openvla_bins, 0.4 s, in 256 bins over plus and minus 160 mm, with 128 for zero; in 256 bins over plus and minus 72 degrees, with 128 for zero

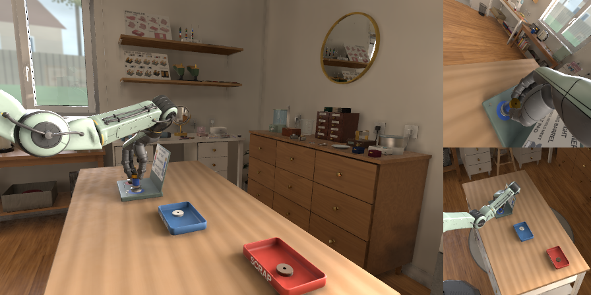R -301 91 927, -3 98 18, -81 -12 57, 21, tips 20 35 148, 31 76 150, 8 75 150, -13 49 72. Base. Camera 345, 2 -98 -18

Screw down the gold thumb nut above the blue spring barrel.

128 129 128 127 167 135 14 128 128 128 128 128 128 128 128 128 128 129 126 128 128 128
